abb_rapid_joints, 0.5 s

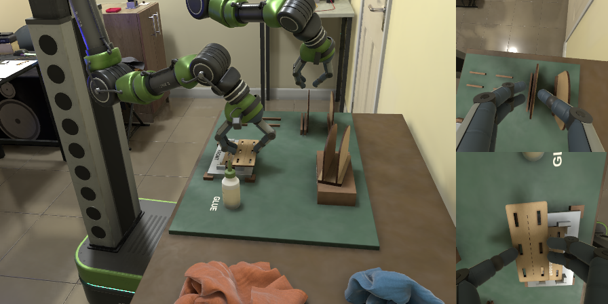R joints 17 5 108 15 -75 158, 537 -333 64, 0 0 -100, -99 -10 0, 40, tips 0 -28 129, 12 29 130, -12 29 130. L joints -34 52 44 -37 -83 -149, 668 -55 152, -16 39 -91, 99 12 -12, 18, tips 0 18 146, 12 -17 147, -12 -17 147. Torso joints 641. Base. Camera 737 -1186 561, -24 84 -49, 97 25 -5
T_ROB_R: MoveAbsJ [17.2,5.0,107.5,15.1,-75.0,158.1], vmax, fine, tool0;
T_ROB_R: g_MoveTo 39.7;
T_ROB_R: Set_thumb [0.0,-28.3,128.8];
T_ROB_R: Set_index [11.5,28.6,130.2];
T_ROB_R: Set_middle [-11.5,28.5,130.2];
T_ROB_L: MoveAbsJ [-33.9,52.2,44.2,-37.3,-82.8,-148.9], vmax, fine, tool0;
T_ROB_L: g_MoveTo 18.0;
T_ROB_L: Set_thumb [0.0,17.8,145.5];
T_ROB_L: Set_index [11.5,-17.3,146.6];
T_ROB_L: Set_middle [-11.5,-17.2,146.9];
Set_torso [641.5];
Set_base [0.0,0.0,0.0];

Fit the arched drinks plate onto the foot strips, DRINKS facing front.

T_ROB_R: MoveAbsJ [12.6,-3.5,113.8,11.6,-71.9,163.1], vmax, fine, tool0;
T_ROB_R: g_MoveTo 24.8;
T_ROB_R: Set_thumb [0.0,-25.7,128.0];
T_ROB_R: Set_index [11.5,26.7,129.9];
T_ROB_R: Set_middle [-11.5,25.7,129.3];
T_ROB_L: MoveAbsJ [-33.9,52.4,43.8,-37.3,-82.5,-148.7], vmax, fine, tool0;
T_ROB_L: g_MoveTo 17.6;
T_ROB_L: Set_thumb [0.0,17.8,145.6];
T_ROB_L: Set_index [11.5,-17.8,146.4];
T_ROB_L: Set_middle [-11.5,-17.1,146.9];
Set_base [0.0,0.1,0.0];
